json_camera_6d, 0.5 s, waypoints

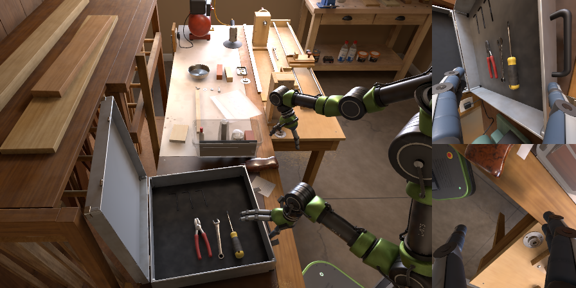R 339 -22 1504, -1 72 69, -73 -48 49, 126, tips 0 -75 146, 12 74 147, -12 74 147. L 147 300 1111, -73 40 55, 67 60 44, 126, tips 0 84 141, 12 -74 147, -12 -74 147. Camera 1108, 1 -72 -69
{"right": {"position": [0.339, -0.022, 1.504], "rotation": [-0.688, 0.496, -0.530, -0.725, -0.483, 0.491], "gripper": 0.126, "thumb": [0.000, -0.075, 0.146], "index": [0.012, 0.074, 0.147], "middle": [-0.012, 0.074, 0.147]}, "left": {"position": [0.147, 0.300, 1.111], "rotation": [0.153, -0.692, 0.706, 0.665, 0.600, 0.444], "gripper": 0.126, "thumb": [0.000, 0.084, 0.141], "index": [0.012, -0.074, 0.147], "middle": [-0.012, -0.074, 0.147]}}

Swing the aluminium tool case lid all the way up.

{"right": {"position": [0.337, -0.022, 1.503], "rotation": [-0.688, 0.497, -0.529, -0.726, -0.483, 0.490], "gripper": 0.126, "thumb": [0.000, -0.075, 0.146], "index": [0.012, 0.074, 0.147], "middle": [-0.012, 0.074, 0.147]}, "left": {"position": [0.121, 0.322, 1.087], "rotation": [0.157, -0.682, 0.714, 0.653, 0.614, 0.444], "gripper": 0.121, "thumb": [0.000, 0.066, 0.149], "index": [0.012, -0.074, 0.146], "middle": [-0.012, -0.074, 0.146]}}
